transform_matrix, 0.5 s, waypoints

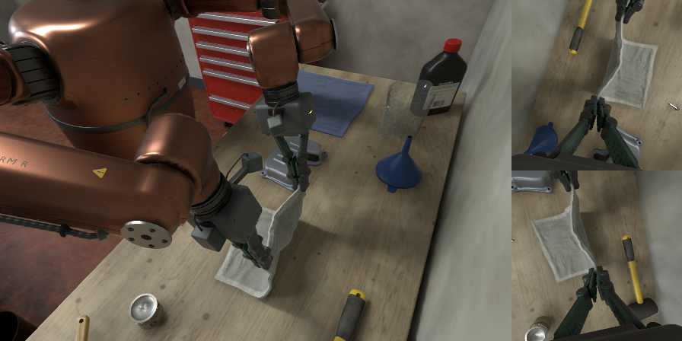R 627 -323 1050, 25 14 -96, 97 -2 25, 2. L 629 -133 1050, 25 -17 -95, -97 -2 -25, 2. Camera 777 -535 1533, -37 59 -72, 89 44 -10
right matrix: -0.015 0.969 0.248 0.627 0.991 -0.019 0.136 -0.323 0.137 0.248 -0.959 1.050; gripper: 0.002
left matrix: -0.021 -0.967 0.253 0.629 -0.985 -0.022 -0.169 -0.133 0.169 -0.253 -0.953 1.050; gripper: 0.002

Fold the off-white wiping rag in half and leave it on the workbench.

right matrix: -0.017 0.966 0.257 0.667 0.991 -0.019 0.136 -0.323 0.136 0.257 -0.957 1.015; gripper: 0.000
left matrix: -0.023 -0.966 0.259 0.668 -0.985 -0.022 -0.170 -0.131 0.170 -0.259 -0.951 1.015; gripper: 0.000
